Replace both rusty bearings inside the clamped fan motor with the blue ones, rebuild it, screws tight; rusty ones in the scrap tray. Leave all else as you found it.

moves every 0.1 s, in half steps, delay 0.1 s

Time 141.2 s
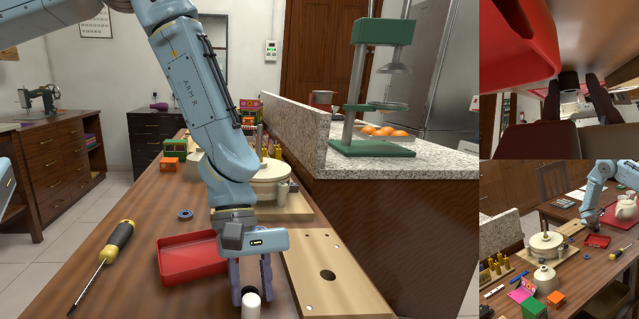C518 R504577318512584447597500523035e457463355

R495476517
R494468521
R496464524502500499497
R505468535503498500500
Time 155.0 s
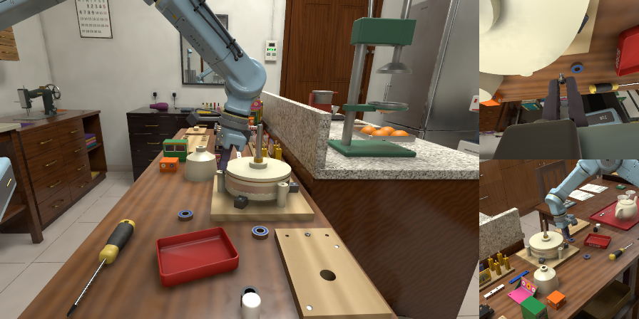C518 R493552388476597496517500401010e445451370

R556512411500508500500
R566520416500508500500
R573528425500508500500
R578532437500508500500
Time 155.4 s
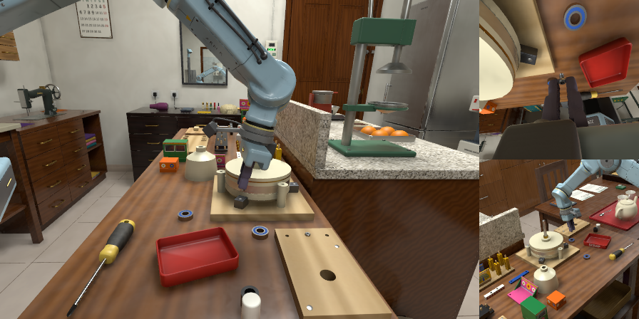C518 R506555369476597497511500401010e452456359

R579538448500506500500
R571538460500504500500
R557534475500504500500
R540528486
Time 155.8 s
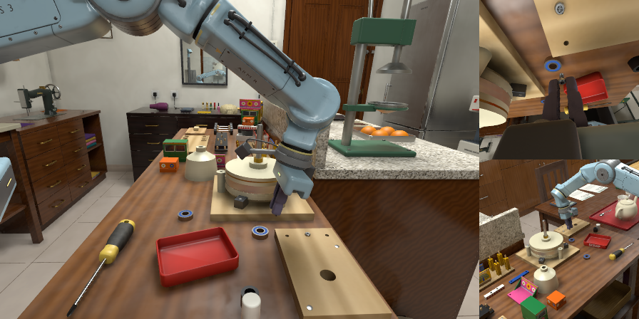C518 R523564358475597498506500400010e463477351

R521526494
R509526498
R501516502
hold
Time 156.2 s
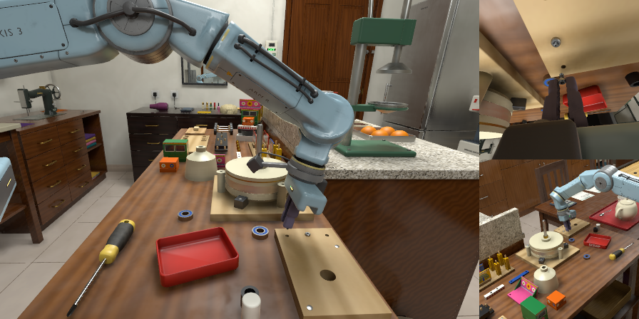C518 R526568357475597498506500400010e465483351

hold
hold
R501506494
R500510490
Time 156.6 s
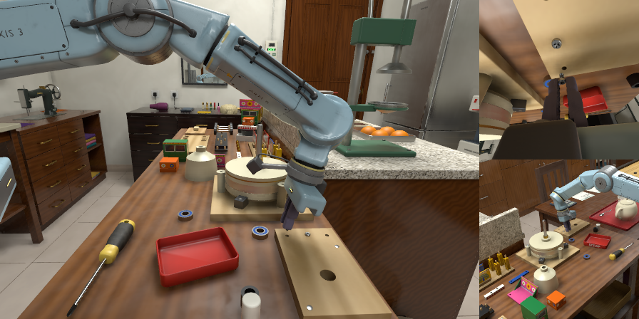C518 R526569358476597499506500400010e465483351

R499514493
R499512498
hold
R500502500
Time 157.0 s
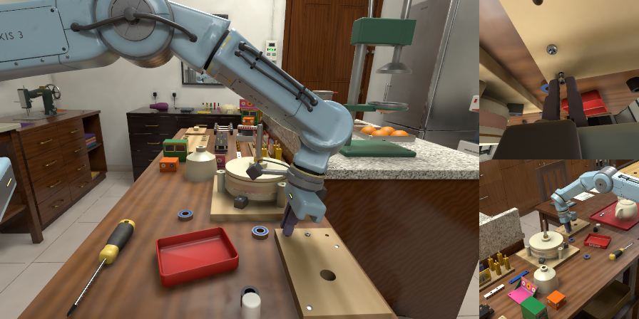C518 R525571356476597499506500400010e465485350

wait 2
R500504500
R500508500
R500508500
hold
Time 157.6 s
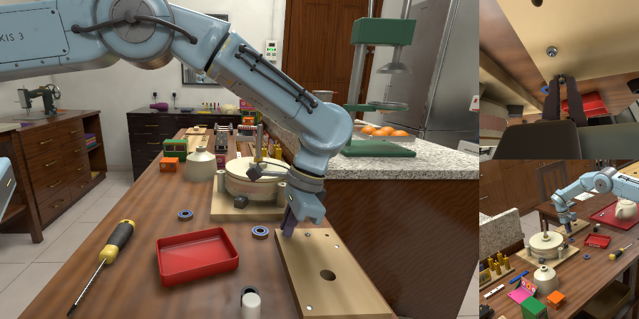C518 R525572356476597498506500400010e466486350

hold
hold
R500498500500500500509
hold
R500500500
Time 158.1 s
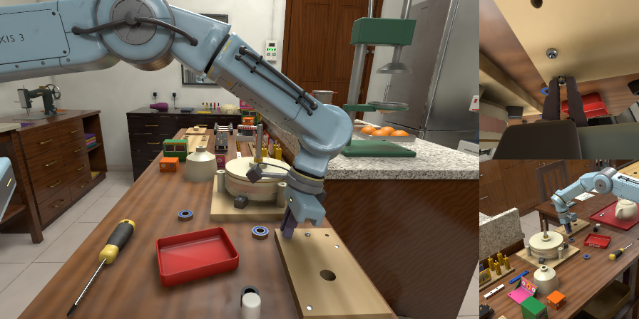C518 R525572356476597499506500400013e466486350

hold
hold
hold
R500498503
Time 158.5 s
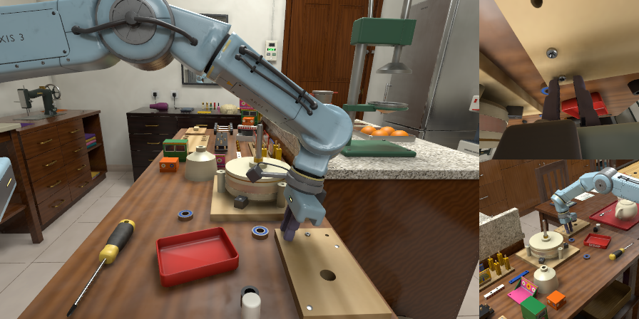C518 R525572356476597499506500400019e466486350

R501494504
R501484504
R501472504500502500500
R508460516500512500500
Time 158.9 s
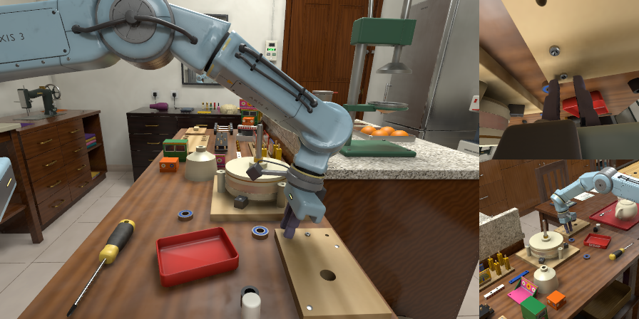C518 R526570357476597499506500400019e465484351

R519450533500526500500
R528440557500544500500
R532430574500562500500
R527432587500576503500
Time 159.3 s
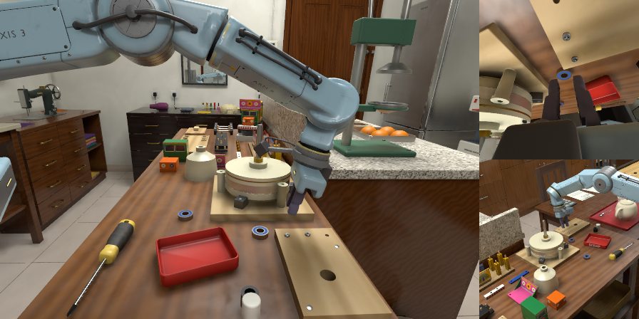C518 R530558366476597505481500402019e465486354

R519436593500586503503
R511444596501590502500e487490541
R510450598503592500500e481480556
R510464598503588500500e478486562
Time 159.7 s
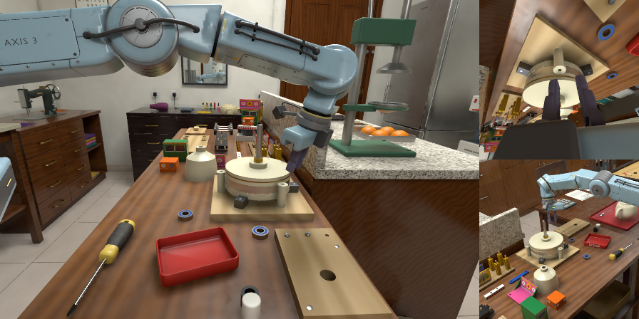C518 R534546384481597517431500427022e464487360

R508472599500584500500e477488557
R503484598500582500500e473482558
R496496599502578499500e466478563
R486514597502574499500e460482571
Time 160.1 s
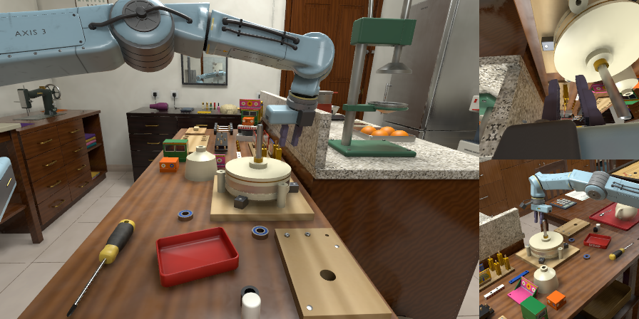C518 R535540408497597526401500489022e456483376

R475530593502570499500e452484580
R472542577502560499500
R476552553502544499500
R486552527500528500500
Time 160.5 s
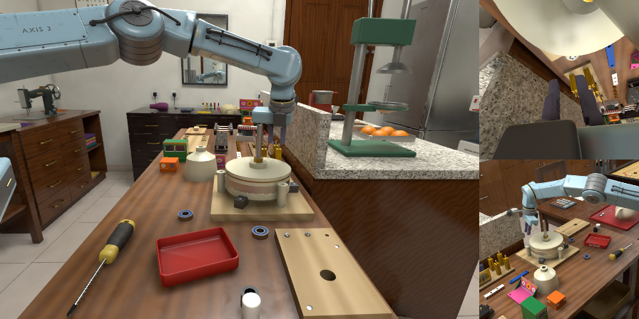C518 R530545425509596526405500532022e449481388

R493540511
R498524501
R499512498
hold
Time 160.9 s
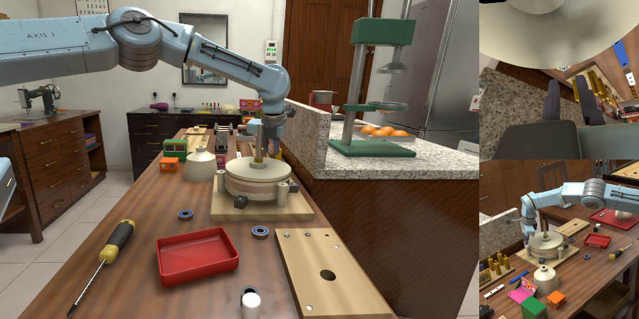C518 R529554428512596524410500544022e447484393

hold
hold
R500510497
R500520497
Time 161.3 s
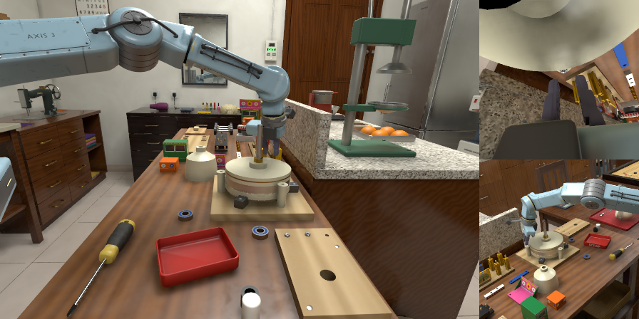C518 R528554428512596524410500544022e447484393

R500522497
R497518500500502500493
R496510501
R495504504
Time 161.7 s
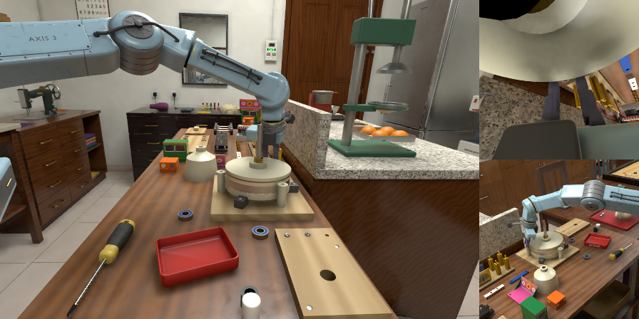C518 R528559428512596524410500544017e447486393

hold
hold
R499500498500500500493
hold
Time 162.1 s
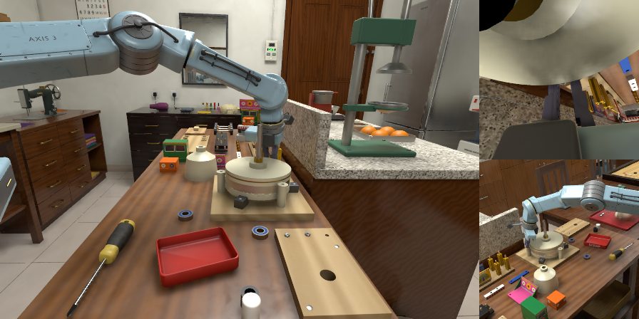C518 R528559428512596524410500544015e446485394

hold
hold
R500500500500500500497
hold
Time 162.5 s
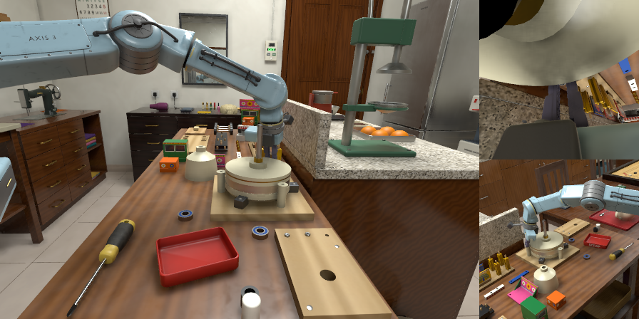C518 R527559428512596524410500544010e446485394

hold
R500498500500492500500
R501496502500484500500
R501496502500482500500
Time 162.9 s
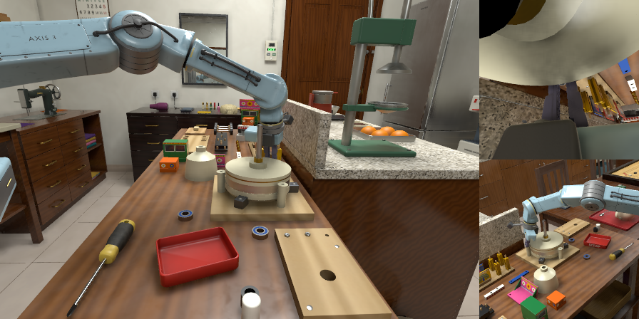C518 R527559428512596525409500542010e447485393

R500498500500482500500
hold
R500500500500496500500
hold
